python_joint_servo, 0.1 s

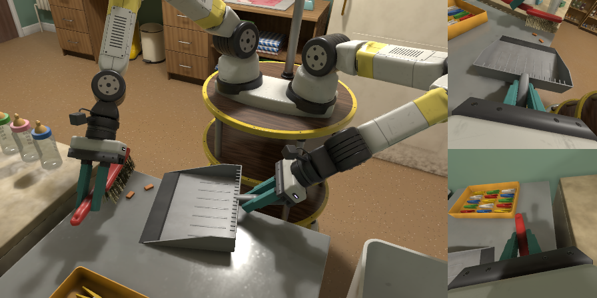R joints 26 42 22 99 35 0 111, 795 -206 934, 69 19 -70, 27 -96 1, 22. L joints 64 69 72 113 -49 35 131, 597 96 890, 22 -69 -69, -95 -30 0, 22. Camera 1152 246 1475, -74 -30 -60, -40 92 4
right.servo_j([0.445, 0.731, 0.378, 1.721, 0.618, -0.007, 1.929])
right.gripper.move(0.022)
left.servo_j([1.115, 1.211, 1.265, 1.977, -0.856, 0.607, 2.291])
left.gripper.move(0.022)

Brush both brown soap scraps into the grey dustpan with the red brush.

right.servo_j([0.410, 0.722, 0.333, 1.710, 0.630, 0.025, 1.940])
right.gripper.move(0.000)
left.servo_j([1.096, 1.215, 1.254, 1.959, -0.860, 0.621, 2.278])
left.gripper.move(0.000)
